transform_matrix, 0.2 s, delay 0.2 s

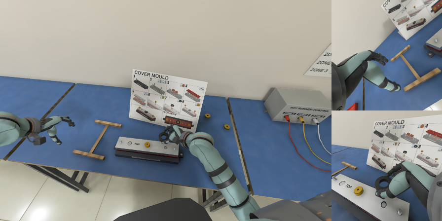R 424 -115 102, 24 69 -69, 94 -33 0, 29, tips 12 10 104, 13 64 105, 5 38 53. L 500 274 172, 1 -6 -100, -92 39 -4, 70, tips 13 2 104, 20 -81 105, 5 -81 106. Base. Head -16 45. Camera 98 -21 648, 64 -19 -74, -27 -96 2
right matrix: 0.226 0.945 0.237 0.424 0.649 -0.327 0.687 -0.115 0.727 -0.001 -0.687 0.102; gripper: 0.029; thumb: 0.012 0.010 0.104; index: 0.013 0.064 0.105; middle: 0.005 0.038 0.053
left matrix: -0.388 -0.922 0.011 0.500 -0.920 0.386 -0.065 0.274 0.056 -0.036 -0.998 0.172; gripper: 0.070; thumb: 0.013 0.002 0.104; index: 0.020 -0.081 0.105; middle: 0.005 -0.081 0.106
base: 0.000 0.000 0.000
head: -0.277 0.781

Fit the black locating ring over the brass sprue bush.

right matrix: 0.137 0.982 0.133 0.424 0.677 -0.190 0.711 -0.049 0.723 -0.007 -0.691 0.097; gripper: 0.014; thumb: 0.013 0.021 0.103; index: 0.014 0.053 0.103
left matrix: -0.388 -0.922 0.011 0.500 -0.920 0.386 -0.064 0.275 0.055 -0.035 -0.998 0.171
